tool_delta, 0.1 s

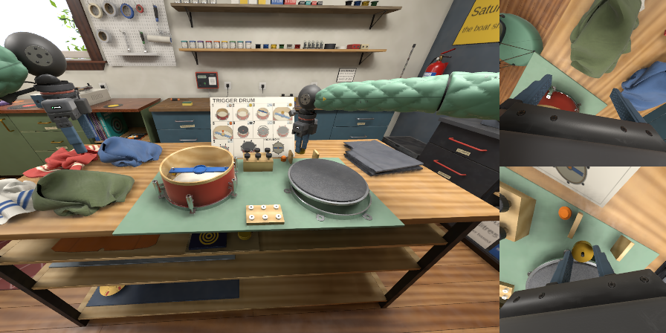R 227 327 669, 0 100 0, 74 0 67, 39. L -483 203 459, 0 100 0, -48 0 87, 110. Base. Head 1 32. Camera 423, 0 54 84, 100 0 0

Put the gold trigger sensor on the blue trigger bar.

R512471489500500500461 L500500500 B500500500 E501500
